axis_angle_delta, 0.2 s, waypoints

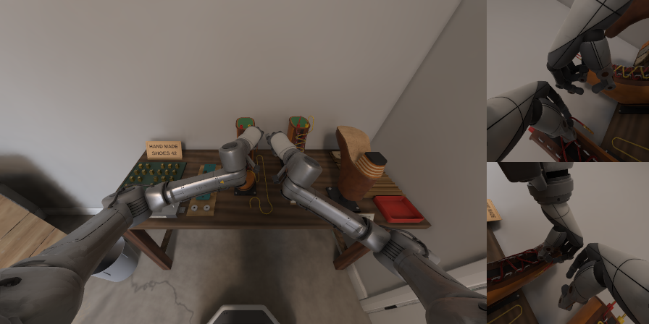R 694 -118 205, 75 2 -66, 59 43 68, 5, tips 17 35 123, 18 67 124, 6 47 80, -11 43 71. L 727 -52 202, 68 -7 -73, -60 52 -61, 0, tips 18 -43 123, 20 -59 125, 7 -48 68, -11 -47 60. Base. Head 0 42. Camera 140 0 617, 74 0 -67, 0 -100 0

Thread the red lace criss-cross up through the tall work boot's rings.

right position: -1.2 0.7 0.0; rotation: -0.89 0.04 0.45 15.6; gripper: 0.5; thumb: 0.0 0.1 0.0; index: 0.0 -0.1 0.0; middle: 0.0 0.0 0.0; ring: 0.0 0.0 -0.1
left position: -0.4 0.0 0.3; rotation: 0.63 0.57 -0.53 14.1; thumb: 0.1 -1.0 -0.4; index: 0.1 0.9 -0.4; middle: 0.0 0.0 0.0; ring: 0.0 0.1 0.0
base: 0.0 0.0 0.0
